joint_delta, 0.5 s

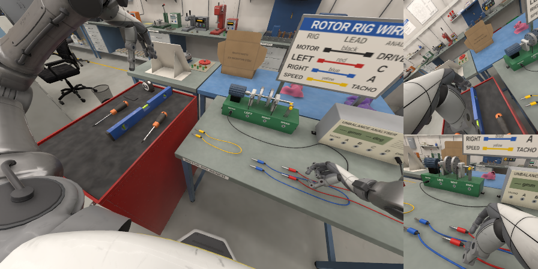R joints 52 98 -81 122 -129 15 -96, 476 -323 47, 5 50 -86, 99 -11 -1, 9, tips 17 33 122, 18 69 124, 7 47 80, -11 43 71. L joints 58 79 -17 123 80 -99 52, 568 361 389, 0 0 -100, -100 0 0, 104, tips 9 10 133, 25 -112 135, 6 -113 135, -11 -113 131. Torso joints 727. Base. Camera 130 21 565, 65 19 -74, 28 -96 0

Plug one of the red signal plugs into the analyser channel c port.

R430419575525322600663499t500500500i500500499m500500500r500500500 L500500501501500500500500 B500500500
